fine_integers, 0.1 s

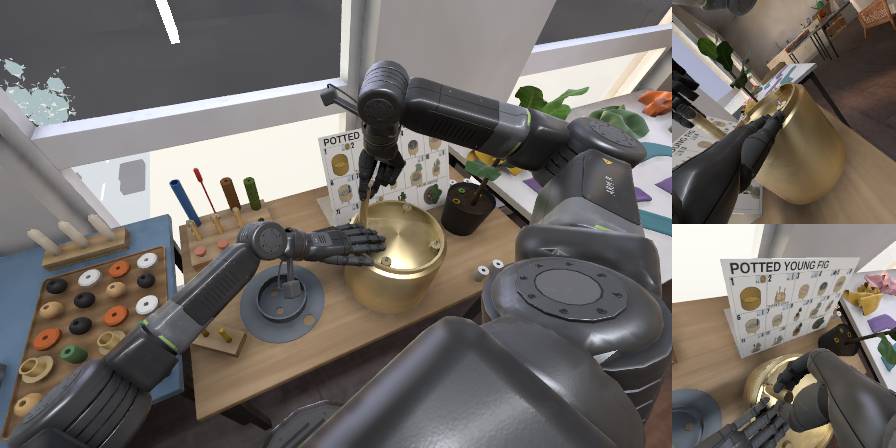R 373 -373 272, -11 38 -92, 31 -86 -40, 10, tips 11 38 123, 24 57 124, 6 69 125, -10 43 56, -22 42 51. L 323 -285 126, -8 -29 -95, 29 91 -30, 30, tips 55 -104 75, 27 -144 97, 4 -153 102, -18 -144 98, -40 -123 85. Base. Head -38 48. Camera 65 -49 681, 51 -41 -76, -62 -79 2
37293,-37265,27158,-26929,-4582,642,1011,1106,3775,12300,2404,5713,12392,554,6859,12505,-969,4267,5596,-2188,4170,5058,32340,-28534,12578,-4699,-30364,4773,2966,5524,-10384,7467,2672,-14368,9699,422,-15332,10210,-1786,-14428,9765,-4040,-12266,8482,0,0,0,-6629,8372

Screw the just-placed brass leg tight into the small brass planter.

37231,-37374,27138,-26835,-4483,763,46,1706,5175,11800,2304,5313,12292,554,5959,12205,-1019,4222,5614,-2125,4089,5131,32402,-28311,11459,-4617,-30514,3726,1469,4634,-10624,7518,2672,-14066,10108,723,-13328,11976,-1783,-14326,9966,-4048,-12260,8488,4,6,-1,-6632,8373
